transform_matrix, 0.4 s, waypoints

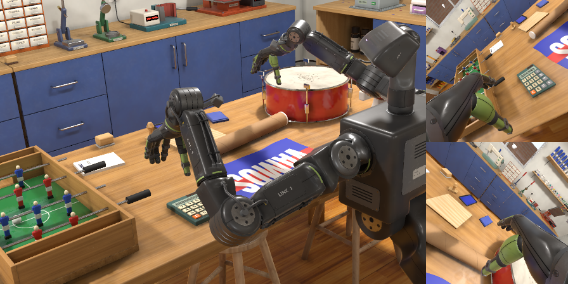R 709 -162 229, 19 -1 -98, 97 14 19, 96, tips 15 -12 123, 21 106 124, 4 106 125, -13 107 122, -28 104 102. L 339 483 219, 0 0 -100, -100 0 0, 96, tips 15 12 123, 21 -106 124, 4 -106 125, -13 -107 122, -28 -104 102. Base. Camera -843 1207 851, 75 -54 -39, -60 -79 -6
right matrix: -0.132 0.972 0.192 0.709 0.991 0.136 -0.006 -0.162 -0.032 0.190 -0.981 0.229; gripper: 0.096; thumb: 0.015 -0.012 0.123; index: 0.021 0.106 0.124; middle: 0.004 0.106 0.125; ring: -0.013 0.107 0.122; little: -0.028 0.104 0.102
left matrix: -0.001 -1.000 -0.001 0.339 -1.000 0.001 -0.002 0.483 0.002 0.001 -1.000 0.219; gripper: 0.096; thumb: 0.015 0.012 0.123; index: 0.021 -0.106 0.124; middle: 0.004 -0.106 0.125; ring: -0.013 -0.107 0.122; little: -0.028 -0.104 0.102
base: 0.000 0.000 0.000

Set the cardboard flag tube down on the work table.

right matrix: -0.121 0.980 0.158 0.705 0.993 0.119 0.017 -0.161 -0.002 0.159 -0.987 0.225
left matrix: -0.001 -1.000 -0.001 0.339 -1.000 0.001 -0.002 0.483 0.002 0.001 -1.000 0.218
